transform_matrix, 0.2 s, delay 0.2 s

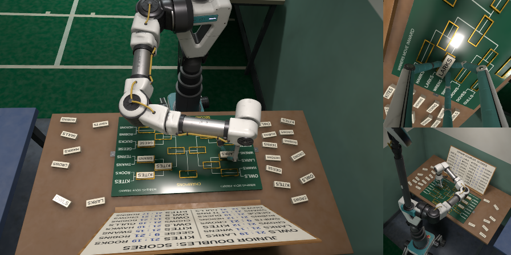R 551 23 850, 1 -1 -100, -99 17 -1, 25, tips 0 -22 200, 14 11 198, -14 11 198. Base. Camera 887 -285 1743, -47 18 -87, 23 97 8
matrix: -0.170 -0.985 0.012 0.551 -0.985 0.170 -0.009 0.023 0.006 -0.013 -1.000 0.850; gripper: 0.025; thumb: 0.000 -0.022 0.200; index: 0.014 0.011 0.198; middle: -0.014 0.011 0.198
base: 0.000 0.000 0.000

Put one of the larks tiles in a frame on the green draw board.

matrix: -0.171 -0.985 0.015 0.552 -0.985 0.171 -0.002 0.024 0.000 -0.015 -1.000 0.846; gripper: 0.010; thumb: 0.000 -0.013 0.197; index: 0.009 0.005 0.197; middle: -0.010 0.005 0.196
